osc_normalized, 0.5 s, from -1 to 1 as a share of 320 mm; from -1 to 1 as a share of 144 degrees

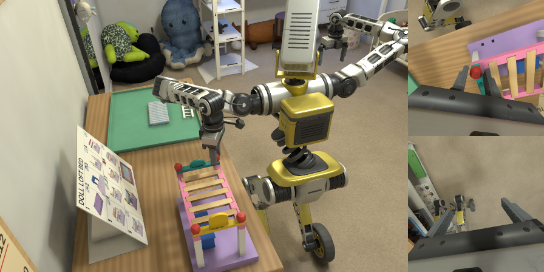R 320 -338 221, 0 0 -100, 0 -100 0, 110. L -176 385 207, 0 0 -100, -86 51 0, 34. Base. Camera -983 565 913, 79 -14 -60, -24 -97 -8

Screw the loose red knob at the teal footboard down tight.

[0.000, 0.000, 0.000, 0.000, 0.000, 0.000, -1.00, -0.001, 0.000, -0.001, 0.001, -0.001, 0.425, 0.37, 0.000, 0.000, 0.000]
